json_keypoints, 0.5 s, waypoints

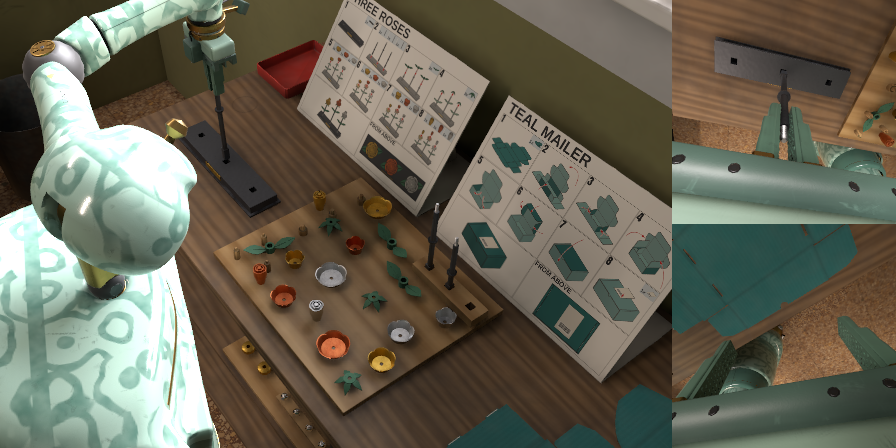R 521 -355 226, 0 0 -100, 0 -100 0, 110. L 299 672 218, 1 0 -100, 32 -95 0, 9. Base. Camera 162 -558 1127, 20 65 -73, 95 -30 -1
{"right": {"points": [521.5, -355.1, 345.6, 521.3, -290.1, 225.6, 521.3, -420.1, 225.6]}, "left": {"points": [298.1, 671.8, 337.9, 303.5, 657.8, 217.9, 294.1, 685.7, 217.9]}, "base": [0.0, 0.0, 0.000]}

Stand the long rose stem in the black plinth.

{"right": {"points": [521.2, -355.3, 345.6, 521.2, -290.3, 225.6, 521.2, -420.3, 225.6]}, "left": {"points": [298.0, 672.7, 322.2, 302.3, 663.1, 202.2, 295.9, 682.0, 202.1]}, "base": [0.0, 0.1, 0.000]}
